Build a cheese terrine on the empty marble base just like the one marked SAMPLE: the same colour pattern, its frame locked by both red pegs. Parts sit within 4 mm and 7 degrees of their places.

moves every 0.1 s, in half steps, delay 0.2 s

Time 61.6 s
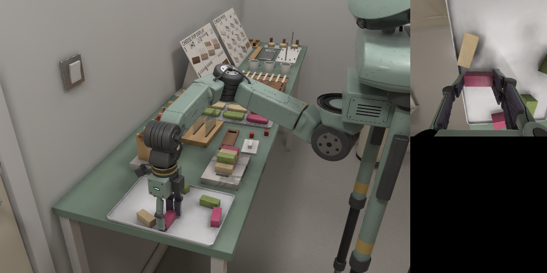C529 R473664440500600500541500591055e514601521

R535460545500458500500
R548464566500438500500
R555468574500430500500
R555476574501430498500
R555482574501430498500e552524568
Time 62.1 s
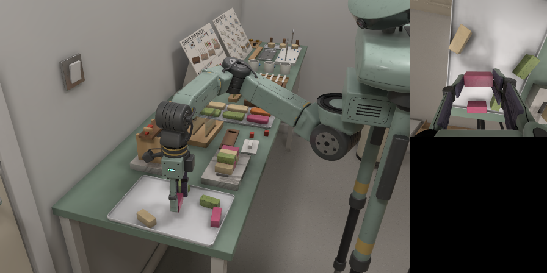C529 R482655453499600499502501600055e523599534

R557488575501430498500
R555494574501430498500
R553500573501430498500
R553502573501430498500e578508557
R555500574501430498500e587498553
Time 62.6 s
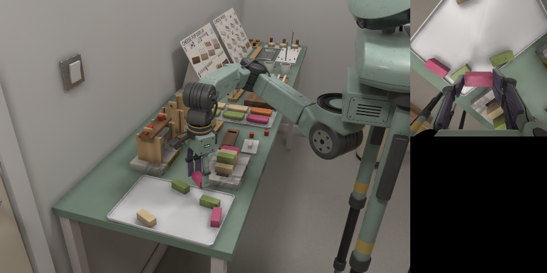C529 R495652470499600499447500585055e536604548

R556498572501432498500e592498549
R547500563501442498500e578504537
R534502546501456498500e559506526
R519502527501474498500e539492512
R508500511501490498500e521480503
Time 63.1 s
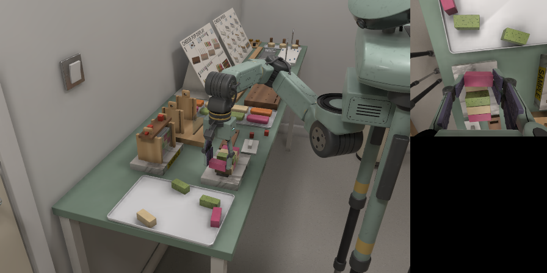C529 R510652490500600499407500537055e561607563

Re510478499
hold
hold
hold
hold
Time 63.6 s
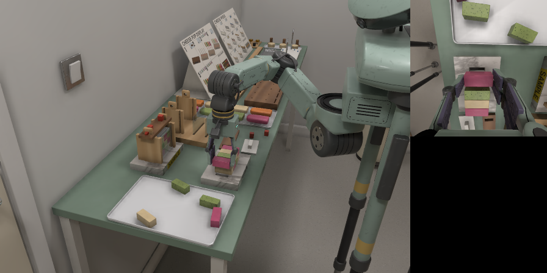C529 R511652491500600500405500532055e564603563

hold
R504504509
R508508518
R506510517
R503506511
R504504505
R506502501
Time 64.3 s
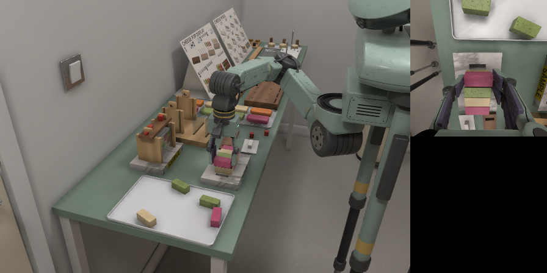C529 R512654494500600500405500532055e567605565

R504502500
hold
R500504500
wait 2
R500504500500500500514
hold
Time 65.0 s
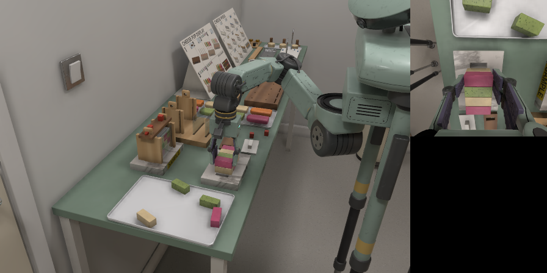C529 R513654494500600500405500532055e568606565

hold
hold
hold
hold
R500490500
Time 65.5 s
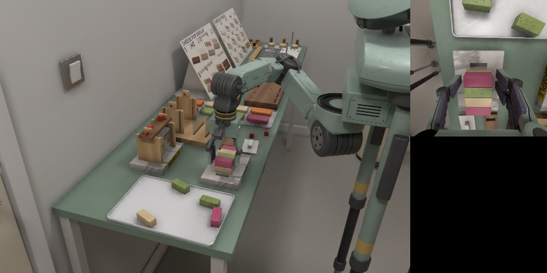C529 R513654494500600500405500532069e568606565

R499472497
R492466477500502500500
R482476442500504500500
R473494414500508500500
R469516403500508500500
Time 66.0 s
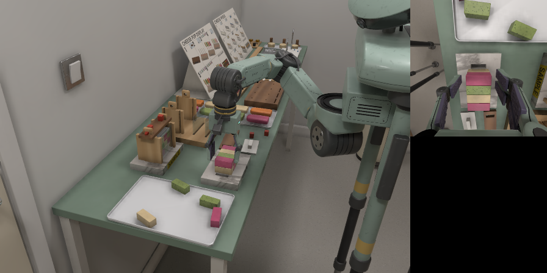C529 R512649491500600500406500533069e566603564

R468530402500508500500
R467536399500510500500
R473534414499508502500
R481530439499506502500
R489520466
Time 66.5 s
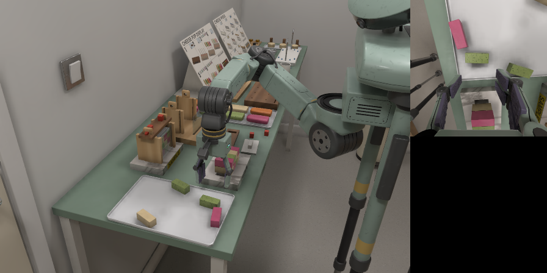C529 R503655465501600501409500541069e541595549

R494510485
hold
hold
hold
hold
